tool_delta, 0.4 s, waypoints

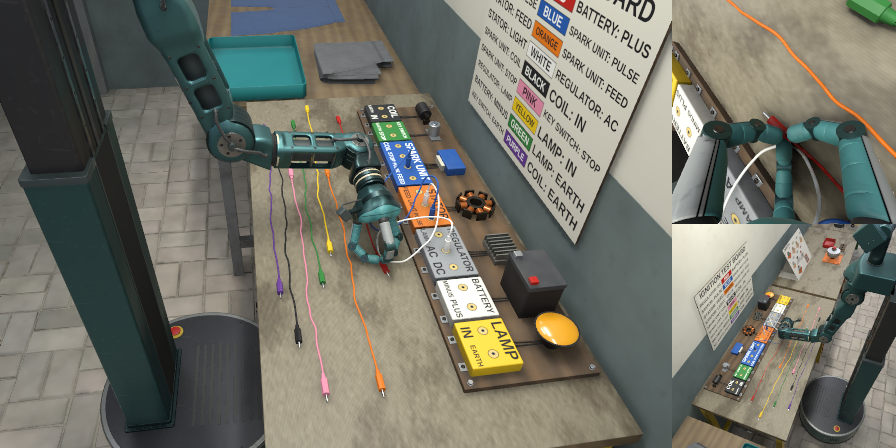R 115 748 763, 17 83 -53, -25 56 79, 7, tips 0 -11 135, 11 7 137, -9 5 136. Base. Camera 755, 2 65 76, 100 -3 0

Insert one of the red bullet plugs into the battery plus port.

R500489486500500500493t500504498i491495495m507496494
